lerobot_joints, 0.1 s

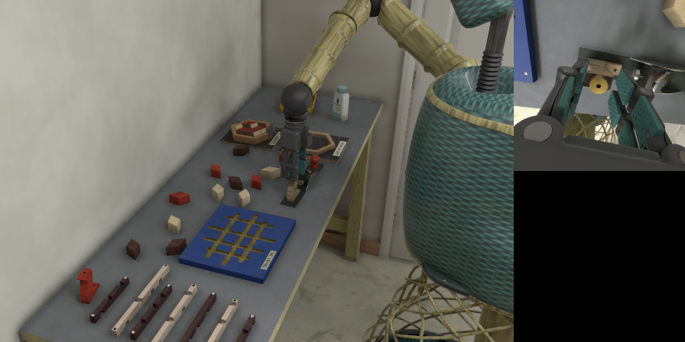R joints 118 22 66 124 -74 -66 -91, 528 63 102, 1 1 -100, 8 -100 -1, 38. Torso joints 558. Base. Camera -208 1326 957, 49 -71 -51, -83 -56 -1
{"j1.pos": 118.0, "j2.pos": 21.7, "j3.pos": 66.2, "j4.pos": 123.7, "j5.pos": -74.4, "j6.pos": -65.6, "j7.pos": -91.0, "grip.pos": 34, "t1.pos": 558.1, "forward.pos": 0.0, "left.pos": 0.0, "turn_left.pos": 0.0}

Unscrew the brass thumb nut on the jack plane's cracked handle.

{"j1.pos": 120.7, "j2.pos": 20.4, "j3.pos": 63.7, "j4.pos": 123.7, "j5.pos": -72.7, "j6.pos": -63.1, "j7.pos": -66.2, "grip.pos": 34, "t1.pos": 557.4, "forward.pos": 0.1, "left.pos": 0.0, "turn_left.pos": 0.0}
